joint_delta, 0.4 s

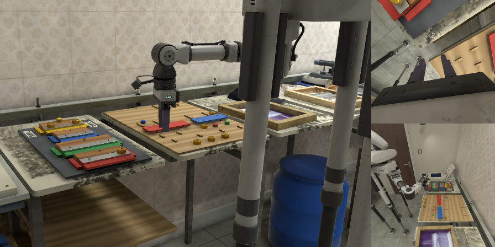R joints 53 86 -94 134 84 -90 11, 573 87 93, 0 0 -100, 95 -33 0, 39. Torso joints 667. Base. Camera -467 753 478, 78 -56 -29, -58 -82 3

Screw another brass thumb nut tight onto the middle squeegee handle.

R655525489516511519189500 T496
